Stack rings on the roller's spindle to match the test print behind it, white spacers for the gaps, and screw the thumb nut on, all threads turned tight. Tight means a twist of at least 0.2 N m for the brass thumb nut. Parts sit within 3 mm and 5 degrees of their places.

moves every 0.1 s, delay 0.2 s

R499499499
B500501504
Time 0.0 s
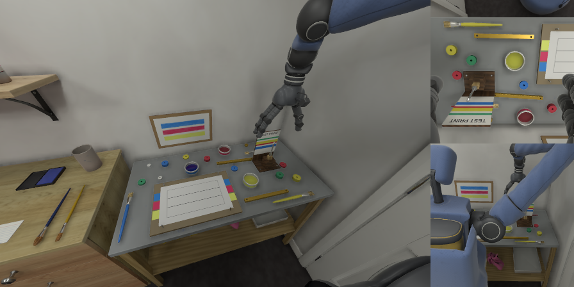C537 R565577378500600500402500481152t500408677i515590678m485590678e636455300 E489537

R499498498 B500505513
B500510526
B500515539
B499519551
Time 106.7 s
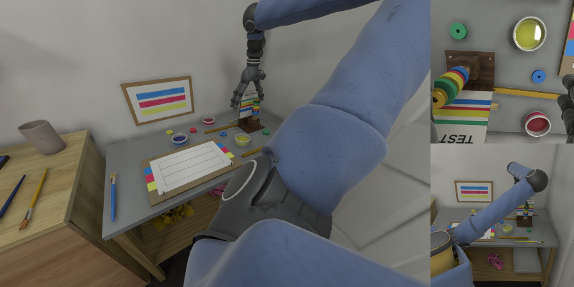C537 R542573443500600500413501452152t500400673i515590678m485590678e605468353 E437537

R489500517t500510504
R495502521t500506502
R499502523
R504503522
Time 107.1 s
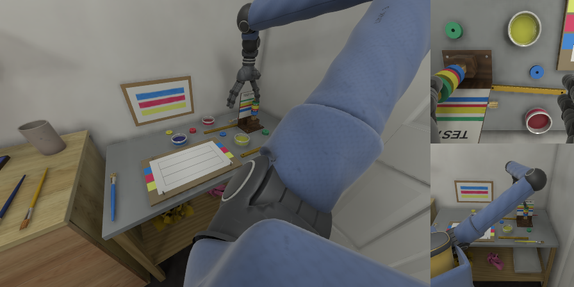C537 R539573446502600500410501457152t500409677i515590678m485590678e602468358 E437537

R508504520t500497499
R510505515t500492497
R511506510t500487496
R509507504t500483494
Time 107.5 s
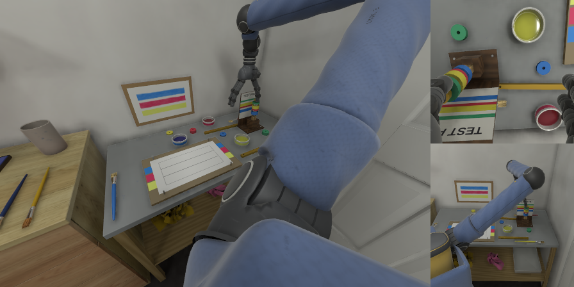C537 R543572450504600499407503463145t500422681i515590678m485590678e600468361 E437537

R506507498t500480493
R499503491t500486494
R493497484e507499491
R489495484t500497499
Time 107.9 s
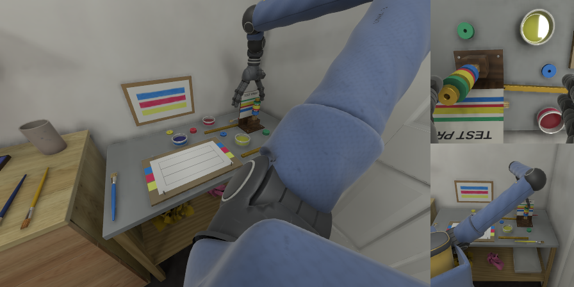C537 R547574449502600500410502457152t500406675i515590678m485590678e603468356 E437537

R487497490t500503502
R486499498t500506503
R485500504t500508504
R486500510t500511505
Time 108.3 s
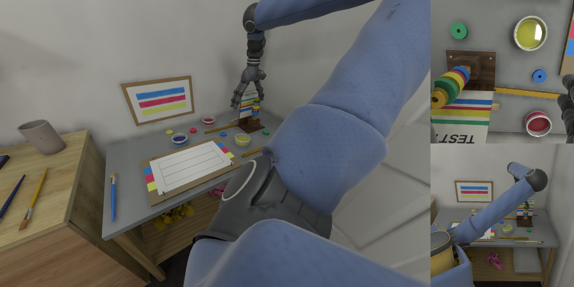C537 R543573444500600500412501452152t500398672i515590678m485590678e605468353 E437537

R488501515t500512506
R494503518t500514506
R501505516t500514506
R508505512t500514506
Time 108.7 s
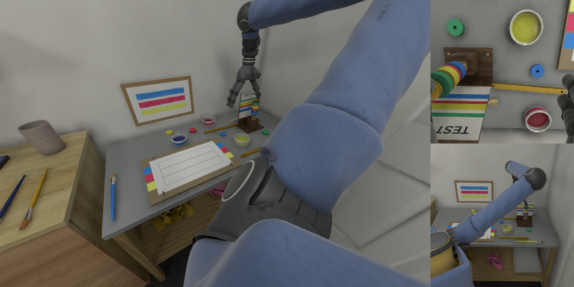C537 R539572448502600501412502453152t500401673i515590678m485590678e600467358 E437537

R511505509t500513506
R512505509t500512505
R511505511
R512505512
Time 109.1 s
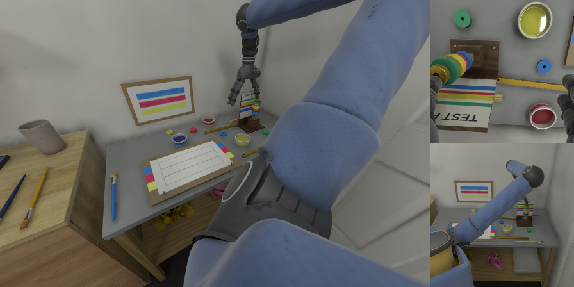C537 R542572453504600502413504452152t500409677i515590678m485590678e599466359 E437537

R511505512t500504501
R507501507t500497499
R503496500t500492497
Rt500492497
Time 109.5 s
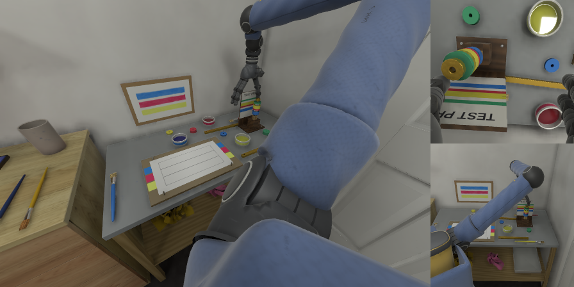C538 R546573457501600500413501451150t500417680i515590678m485590678e599467359 E437537

hold
Rt500497499
hold
hold
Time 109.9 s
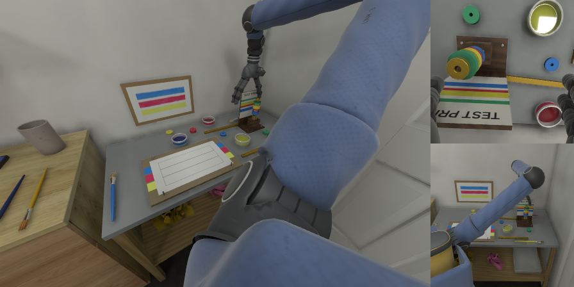C538 R547573457500600500413500451152t500409677i515590678m485590678e599468359 E437537

hold
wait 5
R503499499t500505500i500496500m500496500
R505499499t500512500i500488500m500489500
R506498500
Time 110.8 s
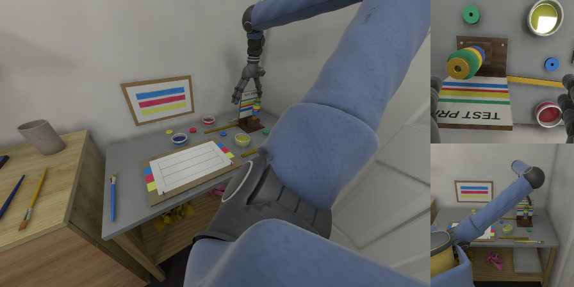C538 R547573457500600500413500451152t500408677i515590678m485590678e599468359 E437537

R505498500t500510499i500490499m500490499
R505498499t500508499i500490499m500490499
R506499499t500507500i500489500m500490500
R506498499t500506500i500488500m500489500
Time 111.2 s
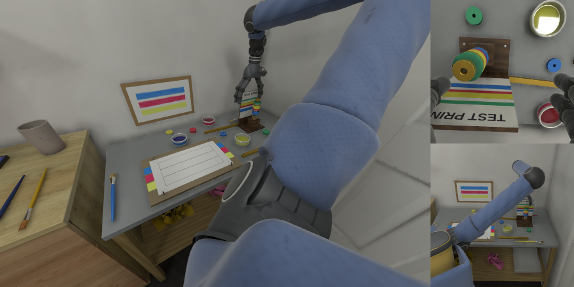C538 R549573457500600500413500451132t500421677i515576678m485577678e600468358 E437537

R506499500t500506500i500487500m500488500
R506499500t500507500i500488500m500489500
R506499499t500508500i500488500m500489500
R505498499t500508500i500488500m500488500
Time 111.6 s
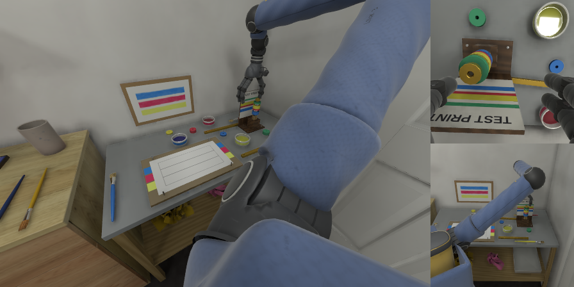C538 R552573458500600500413500451110t500430677i515561678m485563678e601468358 E437537

R505498499t500509500i500488500m500488500
R505499500t500509500i500488500m500488500
R506499500t500510500i500488500m500488500
R506499499t500509500i500488500m500488500
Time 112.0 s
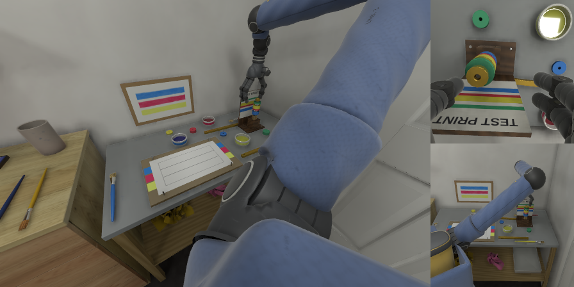C538 R554573458500600500413500451086t500439677i515547678m485549678e601468357 E437537

R506498499t500509500i500488500m500488500
R506498499t500512500i500488500m500488500
R506498500t500512500i500494500m500488500
R505498500t500512500i500495500m500494500
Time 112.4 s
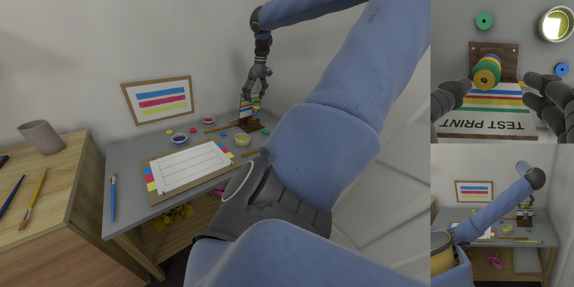C538 R556573458500600500413500451064t500449677i515535678m485537678e602468357 E437537

R505498500t500512500i500496500m500495500
R506498499t500512500
R506498499t500501499i500499499m500498499
R506498499t500500499i500498499m500497499
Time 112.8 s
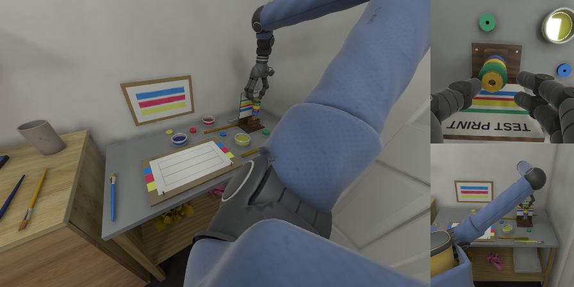C538 R558573458500600500413500451042t500463677i515527678m485527678e602468356 E437537

R505499500t500506497i500493498m500493498
R505499500t500511497i500492498m500492498
R505499500t500509498
R506498499m500497499
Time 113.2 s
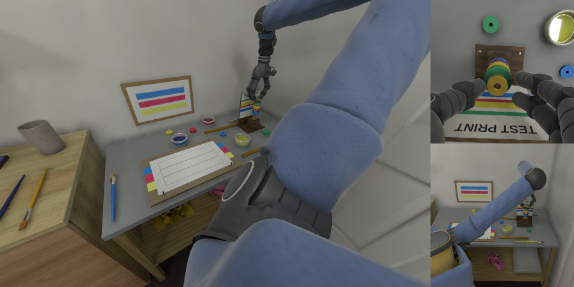C538 R561573459500600500413500451030t500470675i515522677m485522677e602468356 E437537

R505498499t500503500i500496500m500495500
R503498499t500502500
Rt500501500m500496500
Ri500498500
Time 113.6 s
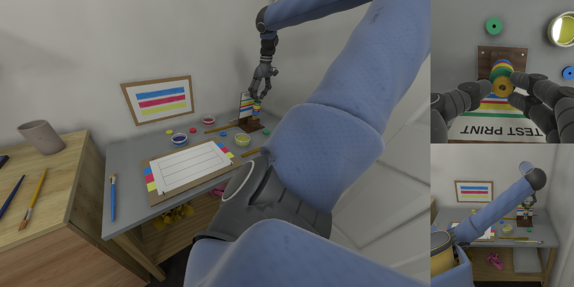C538 R563573459500600500413500451020t500475674i515518676m485518677e603468355 E437537

Rt500499501m500498500
Rt500498501i500500501m500499500
R501498499t500497501m500500501
R501497499500497500500i500501501
R500495500501480500500t500500501i500507500m500508500
R499493500501461500500i500508500m500509500
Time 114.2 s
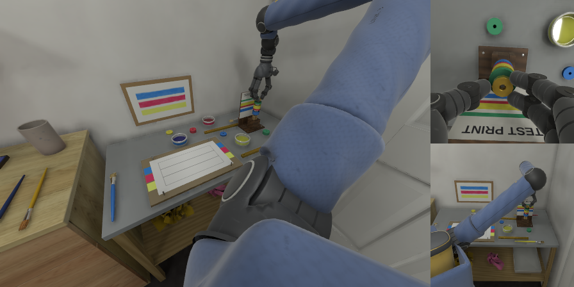C538 R563573459500600500413500451023t500473676i515519678m485518678e603467355 E437537

R499492499501461500500i500507500m500509500
R499495498500479500500i500503500m500503500
R500498499500494500500i500499500m500499500
hold
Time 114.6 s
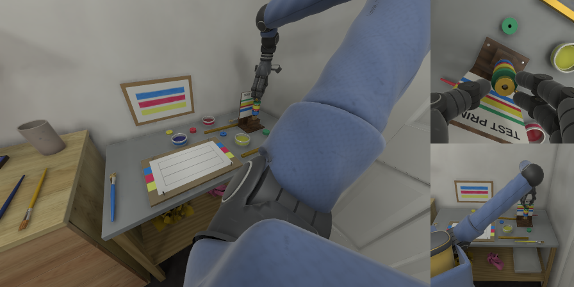C538 R563570459500600500444500417031t500473676i515527678m485527678e598462353 E437537

hold
hold
R498498499500478500500
R496498500501457500500
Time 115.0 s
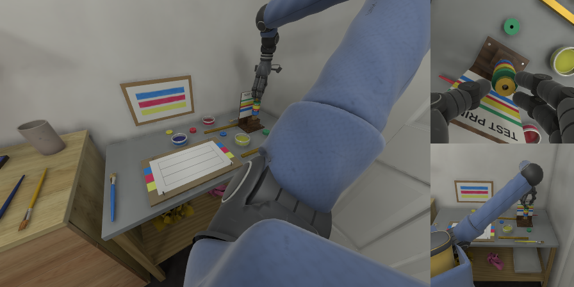C538 R563571459500600500445500417029t500473676i515525678m485525678e598462353 E437537

R496498499501448500500
R498498499501447500500
R499499499501446500500
R499499499501445500500
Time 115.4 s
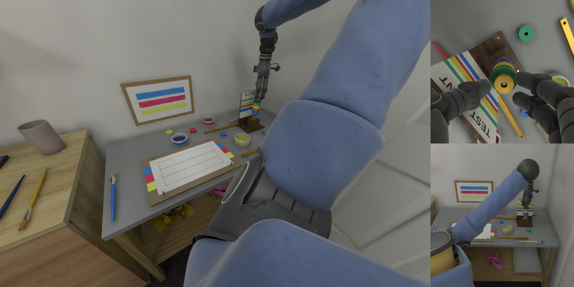C538 R562571460500600500501500400029t500473676i515525678m485525678e593457352 E437537

R499498498501444500500
R499498497501445501500
R499500497500445501500
R500502498501444500500
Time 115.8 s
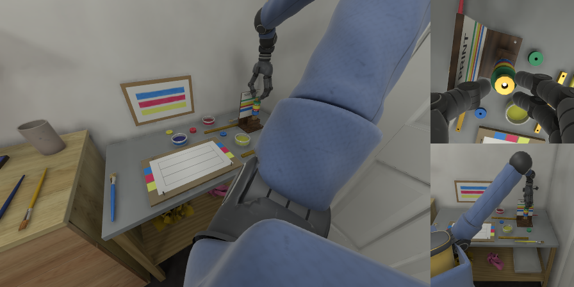C538 R562571460500600500579500439029t500473676i515525678m485525678e580447349 E437537

R500503498501446500500
R500502497501448501500e489497504
R500502497501450501500e500503505
R502503498501450501500e503505506
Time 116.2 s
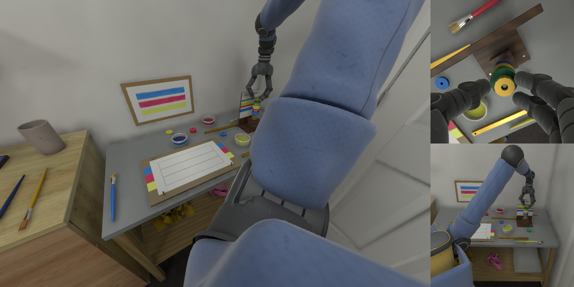C538 R561572459501600500600499504029t500473676i515525678m485525678e571442349 E437537

R502502498501459500500e501504506
R500500498500478500500
R500498498500493500500
R500498499
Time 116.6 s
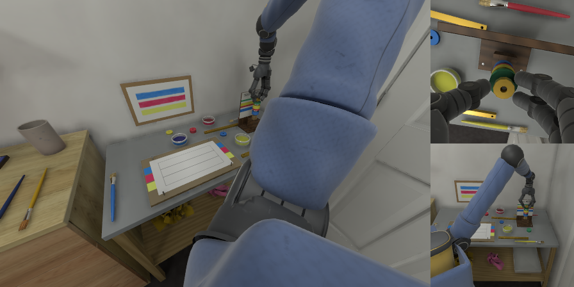C538 R562574459500600500578500562029t500473676i515525678m485525678e571442348 E437537

hold
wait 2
R502499499
hold
hold
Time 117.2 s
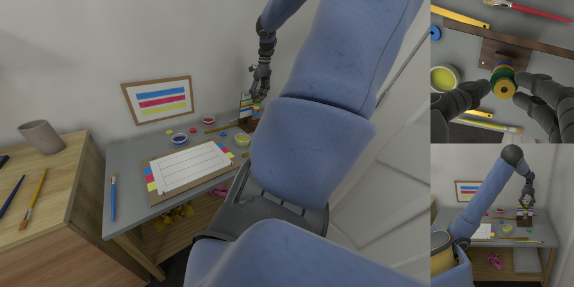C538 R561574459500600500577500564029t500473676i515525678m485525678e570442349 E437537

hold
R500498497t500507500i500493500m500493500
Rt500501500i500499500m500499500
Rt500504499i500497499m500496499
R501499498500504500500t500505500i500495500m500495500
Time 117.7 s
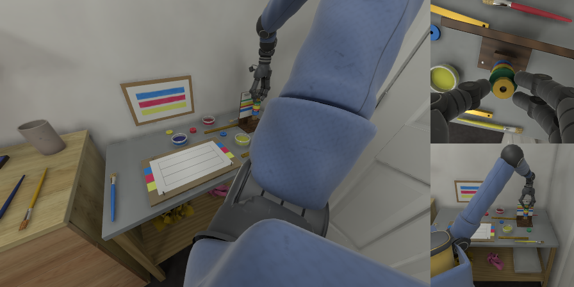C538 R562574459500600500577500564024t500476676i515523678m485523678e571441348 E437537

R500499499500523500500t500504500i500496500m500495500
R500498500500544500500t500499500i500501500m500501500e525518509
R501499501500554500500t500502499i500499499m500499499
R501499501499556500500t500507497i500496498m500496498
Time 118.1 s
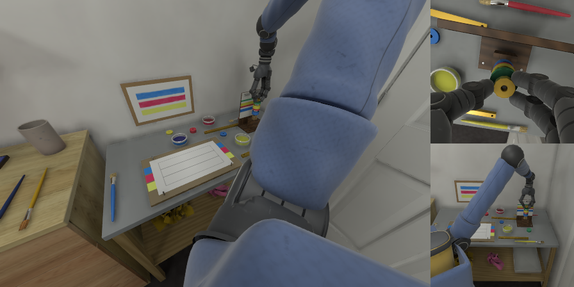C538 R562574459500600500585500553020t500478677i515521678m485520678e573442349 E437537

R500499500499555500500t500510497i500493498m500493498
R500498500499555500500t500509497i500494498
R500498500500554500500t500509497i500494498m500492497
R501498500500554500500
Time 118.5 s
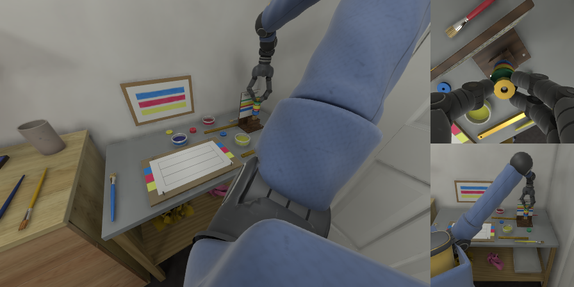C538 R562574459500600500597500476019t500479676i515520677m485521678e584450350 E437537

R501498499499553500500
R501498499499554500500
R501498499499554499500
R501498499499553499500
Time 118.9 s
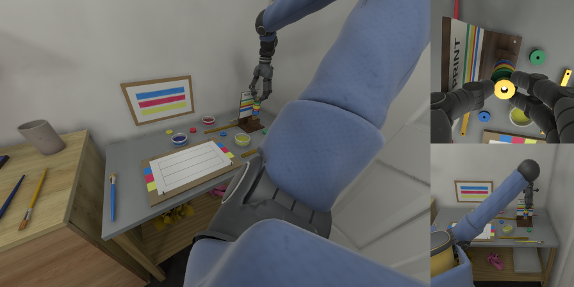C538 R562574460499600500552501415018t500479676i515520677m485520678e594458352 E437537

R501498499499552500500
R501498499499551500500
R501498498499551500500
R501498498499552500500
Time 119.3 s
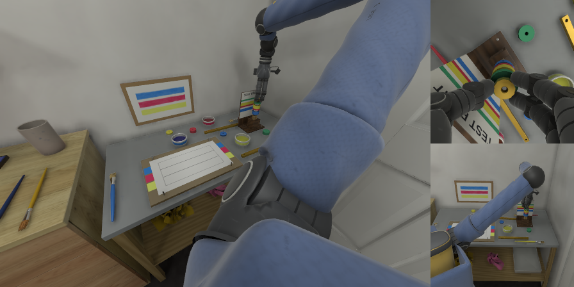C538 R563574460500600500477500403018t500479676i515520677m485520678e601466355 E437537

R501498498500551500500
R501498498500550500500
R500498498499548500500
R500498498499545500500
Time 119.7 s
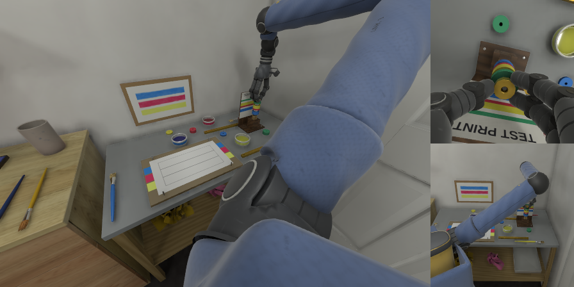C538 R563574459500600500417500444018t500479676i515520677m485520678e607474357 E437537

R500498498499544500500e496500504
R500498498499544500500
R499498497499544500500e499503505
R499499498500543500500e496498503
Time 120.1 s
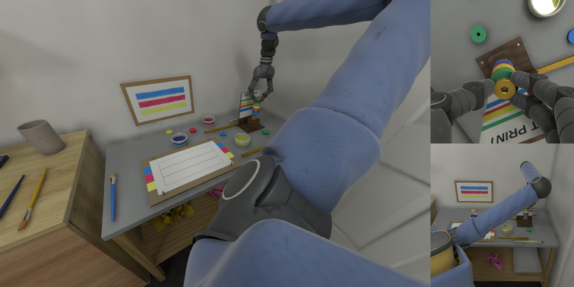C538 R563574459500600500401500516018t500479676i515520677m485520678e609477358 E437537

R500498498500544500500
R499498498499544500500e501507506
R499498499499544500500e498502505
R499498499500544500500e495496503
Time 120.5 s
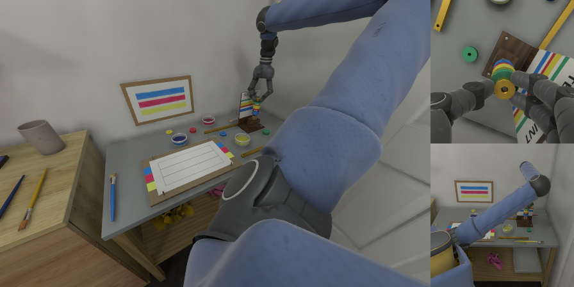C538 R563574458500600500430500572018t500479676i515520677m485520678e610478358 E437537

R499498498500544500500
R499498498500544500500e502509506
R499498499500544500500e496500503
R499498499499546500500e496500504
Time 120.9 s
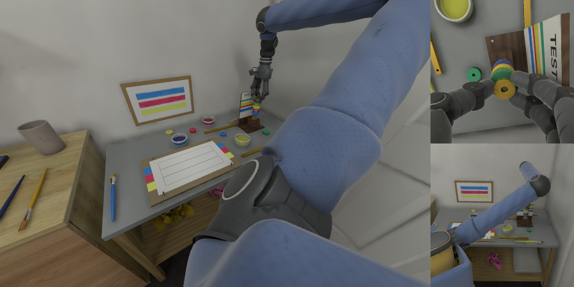C538 R563574458500600500479500598018t500479676i515520677m485520678e610477358 E437537

R499498499499549500500
R499498499500540500500
R499498499500520500500
hold
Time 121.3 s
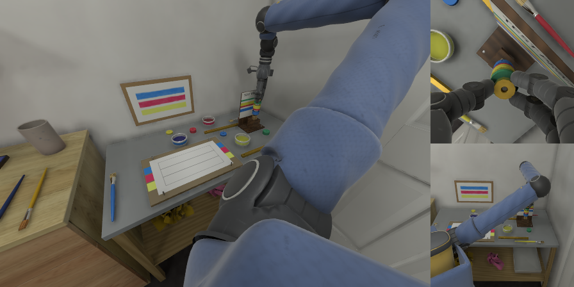C538 R562574459500600500552500586018t500479676i515520677m485520678e611480359 E437537

R499498499
R500498499500500500500
Rt500504498i500497499m500496499e497498502
R500497499t500501500i500500501m500499500e495494500
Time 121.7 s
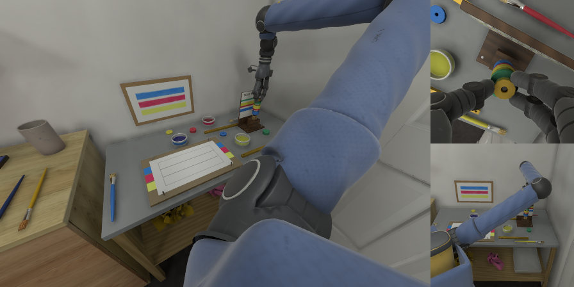C538 R562574458500600500560500580018t500479676i515520677m485520678e611480359 E437537

R500495499501491500500t500499500i500502500m500502500e488483497
R500493499501476500500t500498500i500503500m500503500e485479495
R500491498501465500500t500497500m500503500e486482496
R501492498500458500500i500502500e488486498
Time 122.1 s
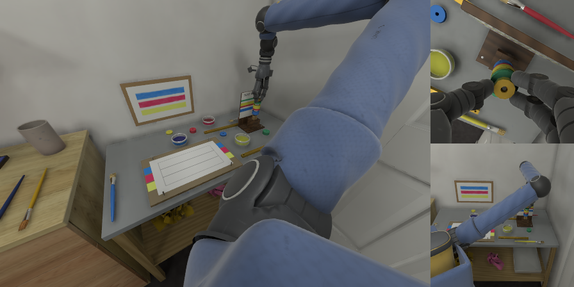C538 R562574459500600500556500583021t500478677i515521678m485521678e608476358 E437537

R502494498500453500500i500501500e487485498
R501495499501451500500t500498500i500501500m500501500e486484497
R501497499501453500500i500501500
R501497499501455500500m500501500e491493501
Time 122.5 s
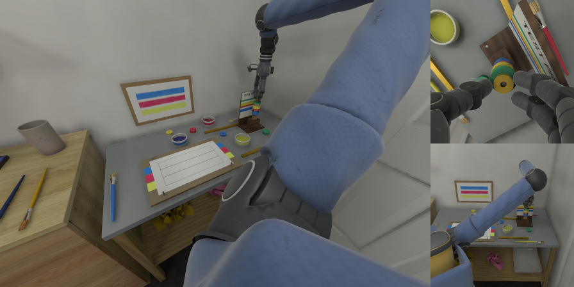C538 R563571458500600500492500600026t500475677i515524678m485524678e601465354 E437537

R501498499500454501500
R501499500500451500500i500501500
R500499500501449500500
R500498499501447500500
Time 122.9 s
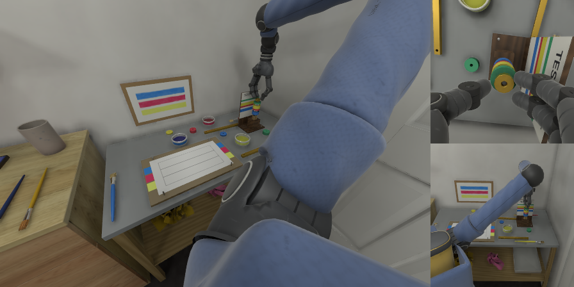C538 R563571459500600500431500573028t500474677i515524678m485525678e596460353 E437537

R501498499501446500500
R500498500501446500500
R500498501501446500500
R499498500501446501500e475485501
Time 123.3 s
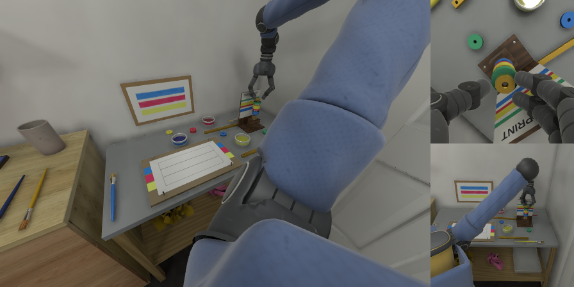C538 R563571459500600500400500504029t500474677i515525678m485525678e589453350 E437537

R499499500501446501500
R499498499501444500500
R500499499501444500500
R499500499501446500500
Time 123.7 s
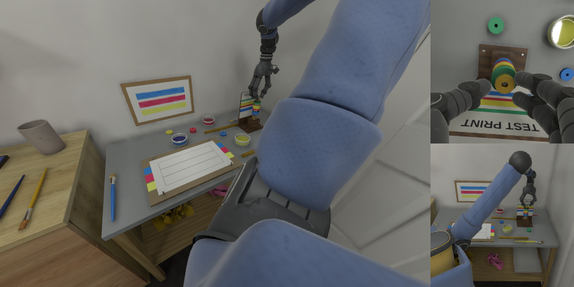C538 R563571460500600500421500439029t500474677i515525678m485525678e581447349 E437537

R499502499501449500500e486496505
R499502499501450500500e495501506
R500503498501450501500e500504507
R500503498500450501500e499504506
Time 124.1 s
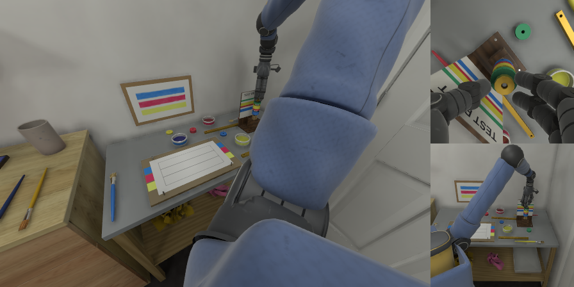C538 R563571460501600500488500401029t500474677i515525678m485525678e571442349 E437537

R499502498501451500500e499504507
R499502498501462500500e500504506
R499500498500481500500
R500499498500495500500
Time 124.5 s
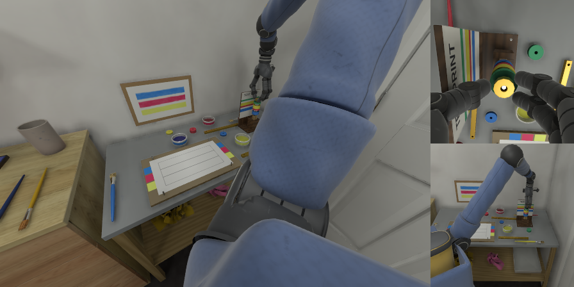C538 R562573460500600500563500422029t500474677i515525678m485525678e570442349 E437537

hold
hold
Rt500505500i500492500m500492500
Ri500490500m500490500e508507506
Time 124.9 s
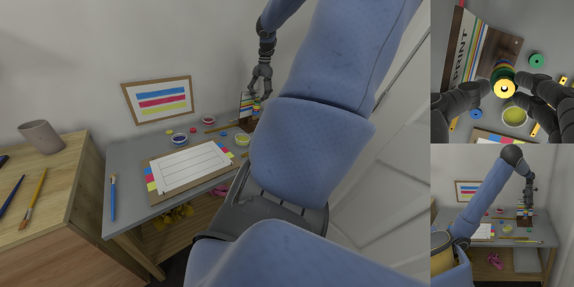C538 R562574459500600500570500428029t500474677i515525678m485525678e570441349 E437537

Rt500505500i500495500m500495500
Rt500501500i500501500m500499500
Rt500505498i500499499m500498499
Rt500508497i500495498m500495498
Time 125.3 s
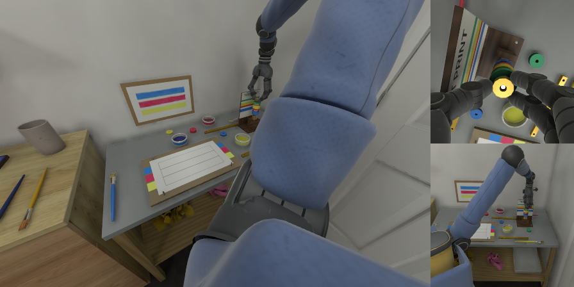C538 R562574459500600500570500428020t500476677i515520678m485519679e571442349 E437537

Rt500507497
Ri500494498m500494498
Rt500506498e505506506
hold
R501499499500512500500e515511507
